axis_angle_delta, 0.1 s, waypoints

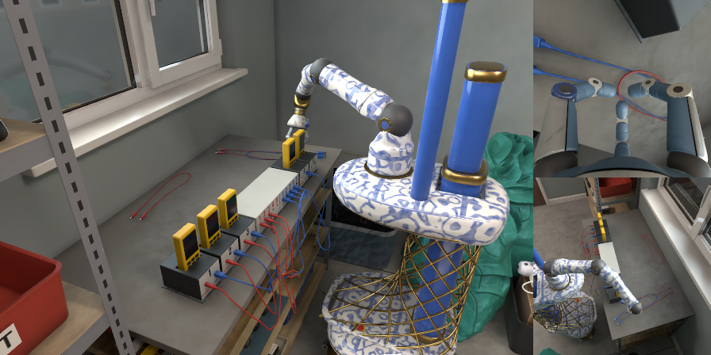R 534 -278 811, 6 35 -94, 93 31 17, 20, tips 0 -19 133, 16 9 132, -16 9 132. Base. Camera -112 1193 1501, 42 -78 -47, -89 -46 -4

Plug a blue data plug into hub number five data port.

position: 0.4 0.7 -1.2; rotation: -0.01 -0.01 1.00 5.2; gripper: 2.1; thumb: 0.0 0.0 0.0; index: 0.0 0.0 0.0; middle: 0.0 0.0 0.0
base: 0.0 -0.1 0.0
